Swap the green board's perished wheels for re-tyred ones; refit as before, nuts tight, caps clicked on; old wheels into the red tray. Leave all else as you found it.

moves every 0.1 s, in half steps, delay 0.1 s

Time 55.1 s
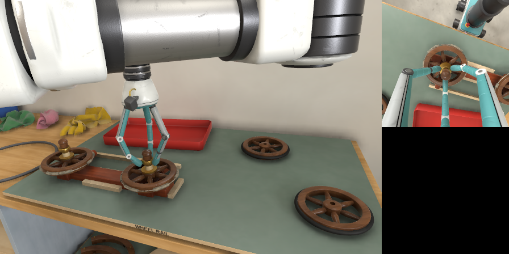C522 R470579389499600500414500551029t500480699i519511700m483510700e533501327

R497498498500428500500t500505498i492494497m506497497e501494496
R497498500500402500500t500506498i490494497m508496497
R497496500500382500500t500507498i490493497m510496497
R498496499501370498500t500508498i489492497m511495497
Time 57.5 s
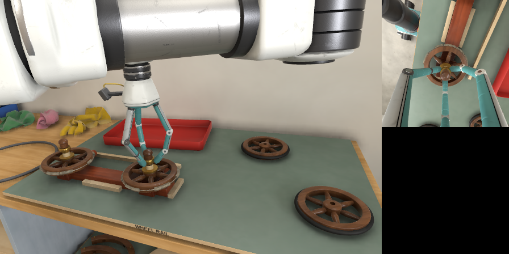C522 R470579389500600500546500589024t500482698i516510699m484508699e533500327

R494496501500368500500
R496496499500384500500
R496496499500408500500e501498496
R494496498500444500500
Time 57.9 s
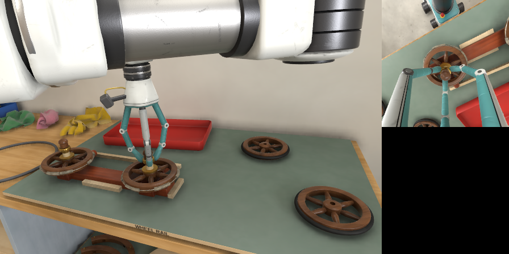C522 R470579389500600500470500596024t500482698i516510699m484508699e533500328

hold
hold
hold
hold
R496496499500506500500t500506498i493495497m509497497
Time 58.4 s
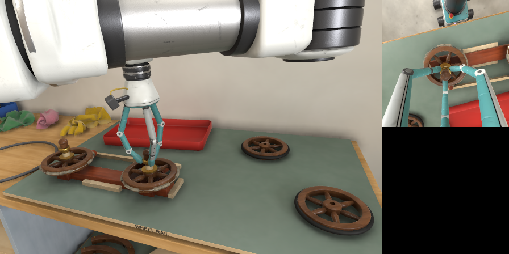C522 R470579389500600500454500589024t500482698i516510699m484508699e533500328

R496496499500516500500t500501500i500500501m500500501
R496496499500542500500t500499500i501501500m499500500
R496498499500570500500t500499500i501501500m499501500
R496498499500600500500t500498499i501501499m499501499e503498492
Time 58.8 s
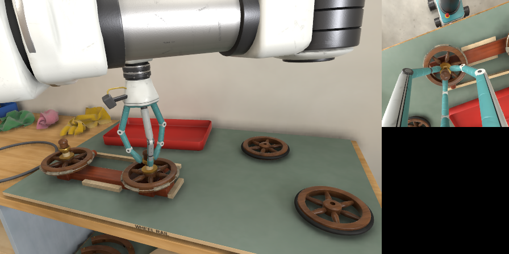C522 R470578389500600500470500595027t500480699i518510699m483509699e533500328

R498498499500620500500t500498500i502502500m498501500
R498498499500632500500t500498500i502502500m498500500
R498498499500636500500t500499500i502501500m497501500
R497498498500636500500t500499500i502501500e502502491
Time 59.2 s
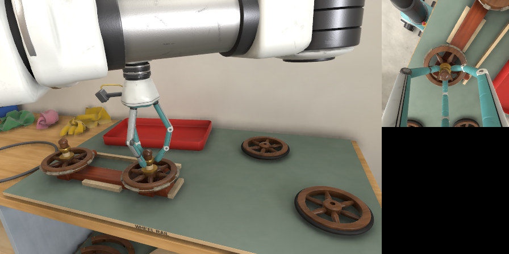C522 R470578389499600500543500590032t500477699i520512699m481510699e533500328

R498498499500636500500t500498501m498502500
R497498498500636500500
R497500498500638500500e502500494
R498498499500638500500
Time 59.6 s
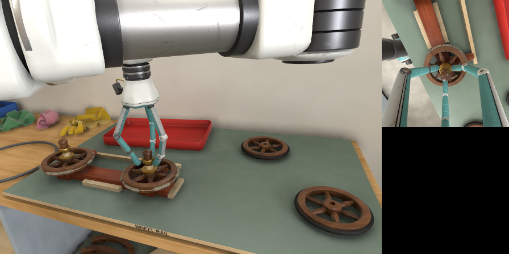C522 R470579389499600500597501526037t500475699i521513699m479512699e533500327

R498496499500638500500
R498496499500636500500
R497498498500636500500e501498496
R496498499498636499500
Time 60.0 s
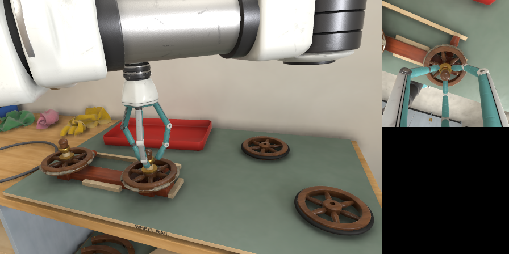C522 R470578389500600500582501443037t500475699i521513699m478512699e533500327

R497498500498638499500
R497496500500638500500
R497498498500636500500
R497498498500636500500e500500493
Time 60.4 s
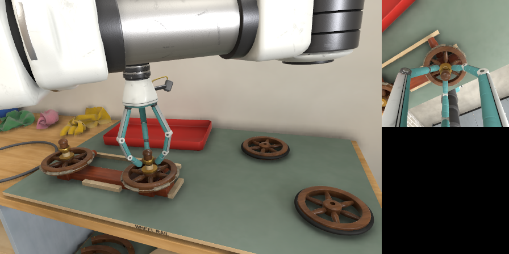C522 R470578389500600500509500400037t500475699i521513699m478512699e533500328

R498498499500636500500
R497498500501638498500
R497500498498638499500e502500497
R496498499500638500500
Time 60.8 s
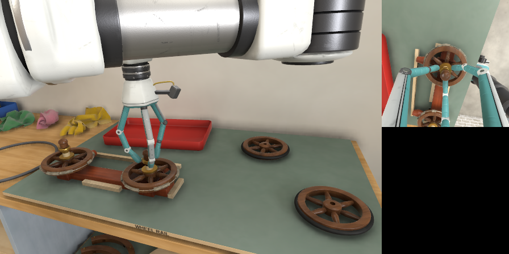C522 R470578389500600500429500429037t500475699i521513699m478512699e533500327

R497496500500636500500
R497496498500636500500
R497498498500634500500e502498494
R498498499500616500500
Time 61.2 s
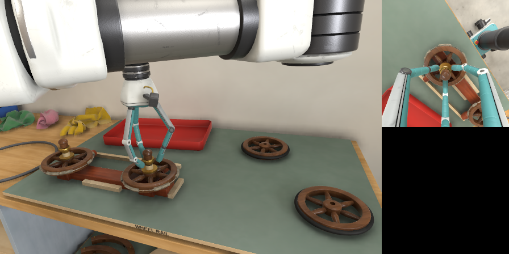C522 R470578389500600500400500508037t500475699i521513699m478512699e533501328

R497498500500592500500
R497498500500556500500
hold
hold
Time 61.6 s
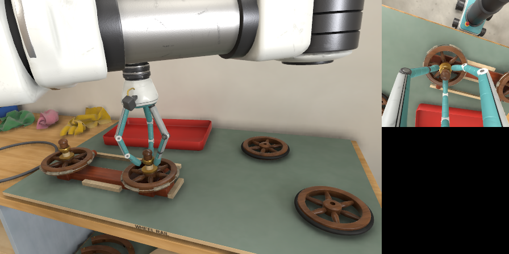C522 R470578389500600500418500557037t500475699i521513699m478512699e533500328

R497498498
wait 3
R497498498500496500500t500505500i497498500m504498500
R497498498500490500500
R497498500500482500500t500505500i497498500
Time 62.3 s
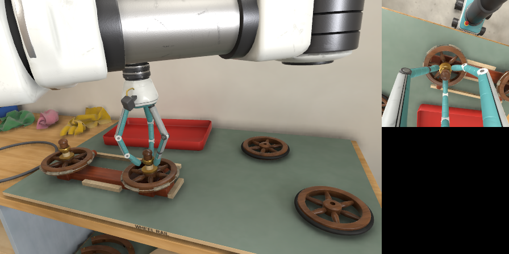C522 R470578389500600500418500557035t500476699i521513699m479512699e533500328

R497498500500472500500t500505500i497498500m503498500
R497498500500450500500t500501500i497498500m503498500
R496498499500426500500m503498501
R497498500500400500500t500505499i497497499m504498499e501496496
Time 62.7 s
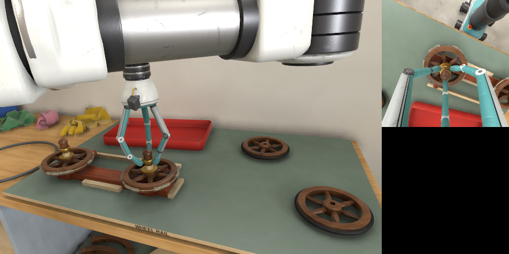C522 R470578389500600500409500541027t500480700i517511699m483510699e533501328

R497498498500382500500t500511496i491492496m511496496
R498496499501370498500t500516495i485489494m517492493
R497496498501366498500i484488493
R496496499500364500500i486487494m518493493
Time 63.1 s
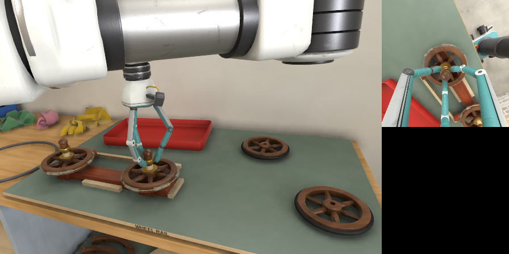C522 R470579389500600500404500473024t500482699i516512699m483508699e533500328

R496496499500364500500t500513496i488485494m519495493e502496494
R497496498500366500500
R497496498501366498500i486488494m517493494
R498496499501366498500
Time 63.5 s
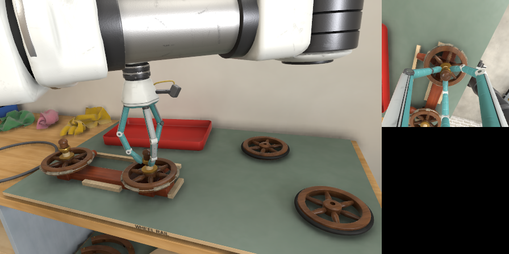C522 R470579389500600500457500409024t500482699i517510699m485509699e533500328

R498496499500364500500e503496492
R498496499500364500500
R498496499500364500500
R498496499500366500500
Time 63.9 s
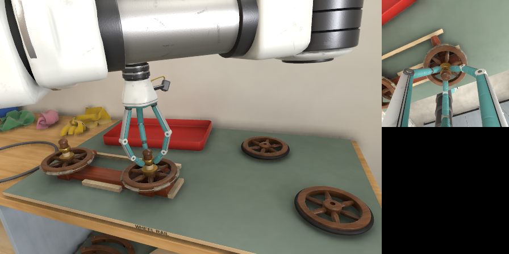C522 R470579389500600500541500409024t500482699i517510699m485509699e533500328

R498496499500366500500e502500491
R498496499500366500500
R498496499500364500500
R498496499500364500500e503500492
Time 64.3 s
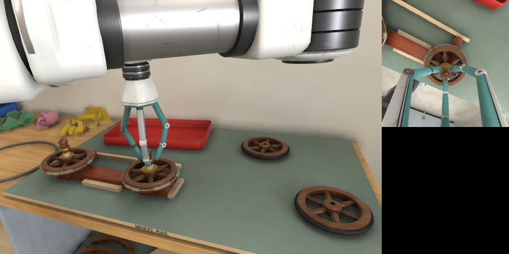C522 R470578389500600500596500470024t500482699i517510699m485509699e533500327

R497496500500364500500
R497496500502366501500
R497496500500366500500e503498492
R497496500500366500500
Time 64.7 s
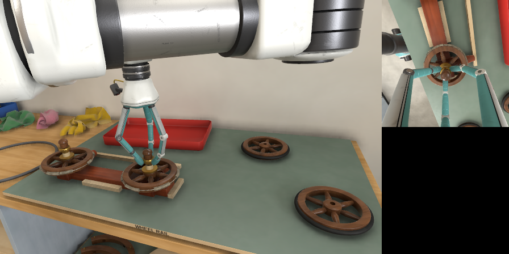C522 R470578389500600500585500553024t500482699i516510699m485509699e533500327

R497496500500364500500
R496496499500364500500e504496495
R496496499500368500500
R496496499500386500500
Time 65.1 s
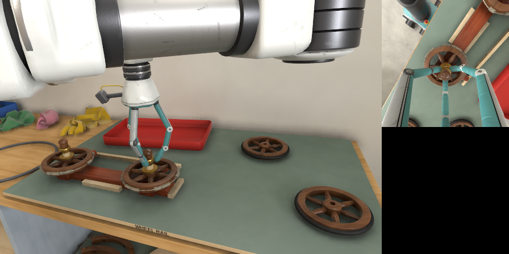C522 R470578389500600500516500599024t500482699i517510699m485509699e533500327

R496494499500410500500
R496496499500444500500
hold
hold
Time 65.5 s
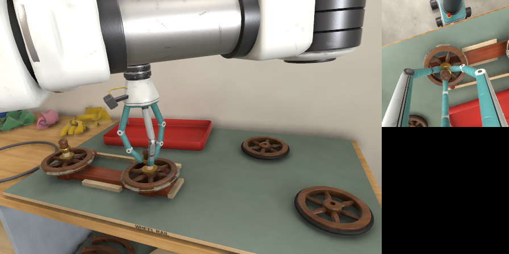C522 R470578389500600500457500590024t500482699i517510699m485509699e533500328

hold
hold
R496496499500506500500t500506498i492494497m509496497
R496496499500516500500t500500501i500500501m500500501
R496496499500540500500t500499500i501501500m499500500
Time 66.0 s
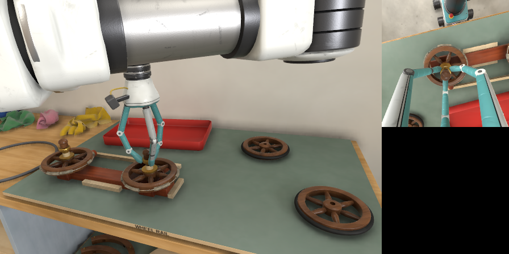C522 R470578389500600500455500589024t500482699i517510699m485509699e533500328

R496496499500568500500t500499500i501501500m499501500
R496498499500598500500t500499499i501501499m498501499
R497498498500620500500t500498499i502502499e502500491
R497498498500632500500t500497500i502501500m497501500
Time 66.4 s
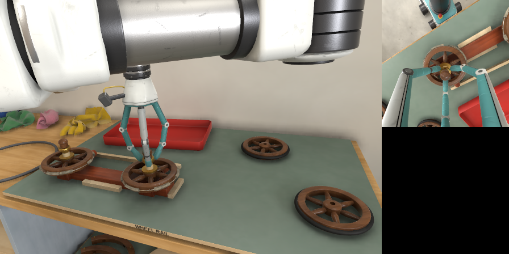C522 R470578389499600500492500600029t500479699i518511699m482511699e533500328

R498498499500636500500t500497500
R498498499500638500500m498501500e502502491
R498498499500638500500t500499500i501501500m498501500
R498498499500638500500t500499500
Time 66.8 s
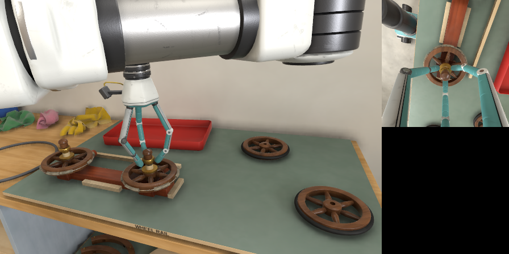C522 R470578389499600500569501572035t500476699i520512699m480512699e533500327

R497498498500636500500e502500494
R498498499500636500500
R498498499500636500500i501500500
R497496498500638500500e501500496
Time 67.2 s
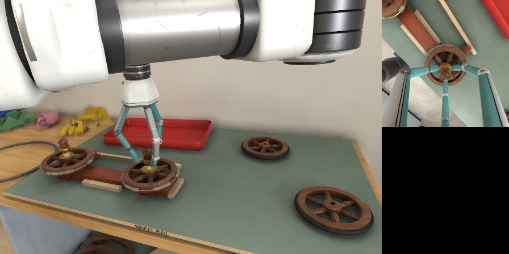C522 R470578389499600500600501494037t500475699i521513699m478512699e533500327

R497498498498638499500
R496498499498638499500
R497496500500636500500e499498494
R496498499500636500500
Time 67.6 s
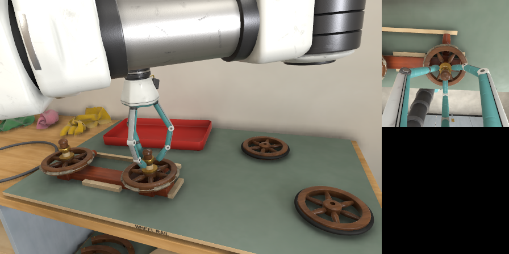C522 R470578389500600500559500419037t500475699i522513699m478513699e533500327

R497498498500636500500
R497502498500638500500
R499498502501638498500e502498497
R498496499498638499500
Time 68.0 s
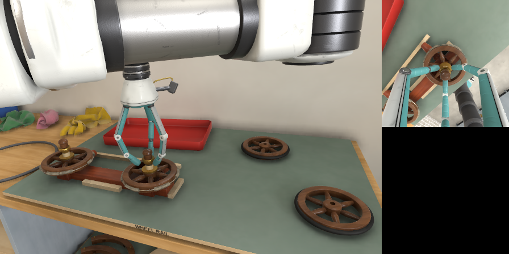C522 R470578389500600500477500403037t500475699i522513699m478513699e533501327

R497496498498636499500
R497496500500636500500
R496498499500636500500e502498494
R497498498500638500500
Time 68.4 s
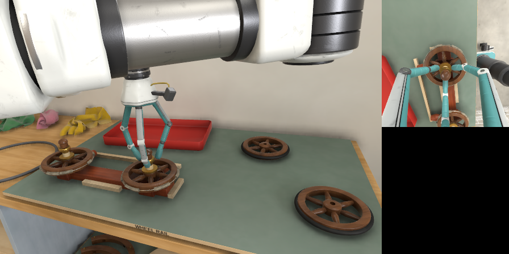C522 R470578389500600500411500455037t500475699i522513699m478513699e533501328

R498498499500634500500
R498500499500616500500
R497498500500592500500
R496496499500556500500
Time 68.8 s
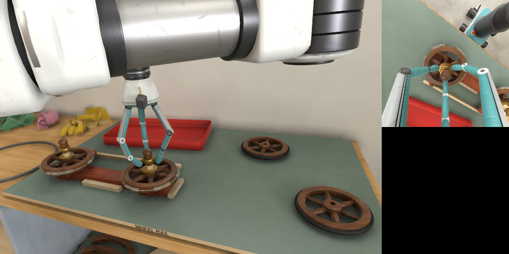C522 R470578389500600500407500535037t500475699i522513699m478513699e533500328

hold
hold
R498498499
hold
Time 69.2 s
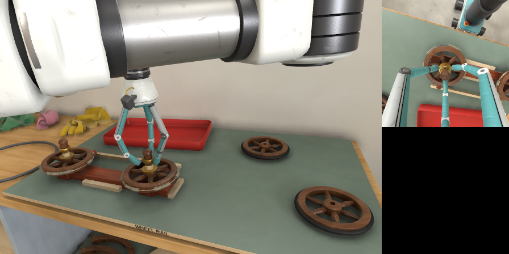C522 R470578389500600500418500557037t500475699i522513699m478513699e533501328

Rt500502500i499499500m502499500
R497498498500496500500t500507500i494497500m504498500
R497498498500492500500t500504500i492495500
R496498499500482500500t500504500i497498500m504498500
R497498500500470500500t500499500i501501500m503498500
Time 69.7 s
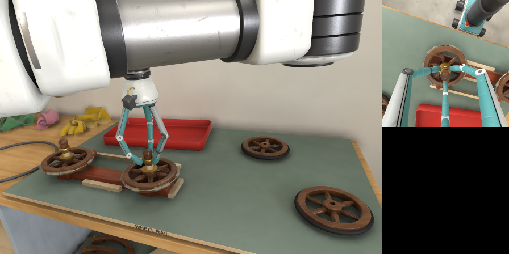C522 R470578389500600500416500554028t500480699i517510699m482511699e533501328

R497498500500450500500i501501500m504498500
R498498499500428500500t500503499i496498499m503498499
R497498498500402500500t500508498i490494497m509496497
R497498498501380498500t500507499i492494498m507497498e503498492
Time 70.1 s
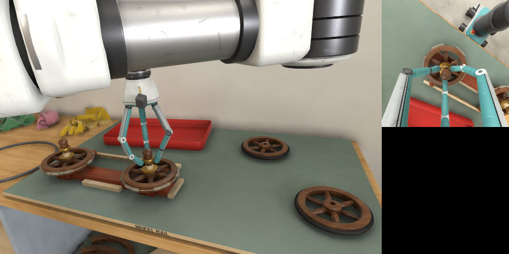C522 R470578389500600500402500522027t500480699i517511699m483508699e533501328

R497498498501370498500t500507498i491492497m510497497
R497496498501366498500t500508497i490491496m512496496
R497496498500366500500i489491496m513496496
R497498498500364500500t500509498i488490496m514496496e502498491
